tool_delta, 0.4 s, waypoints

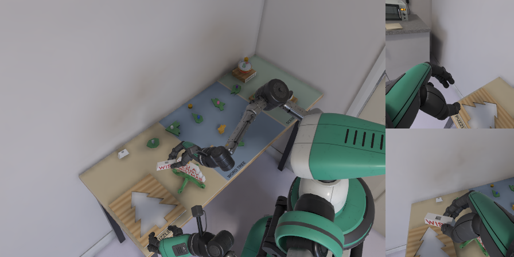R -67 944 608, -66 73 -14, -21 -1 98, 11, tips 16 33 124, 23 59 126, 6 59 125, -10 43 56, -22 42 51. L -91 951 355, -36 70 61, 87 0 50, 40, tips 15 -19 124, 24 -74 125, 7 -74 125, -10 -40 66, -21 -39 60. Base. Camera 1235, 0 78 63, 100 0 0

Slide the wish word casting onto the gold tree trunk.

R501500502500500501489t503521493i499489496m499491496r500499500l500500500 L499498501500500500499t500500500i500500500m500500500r500500500l500500500 B493593378
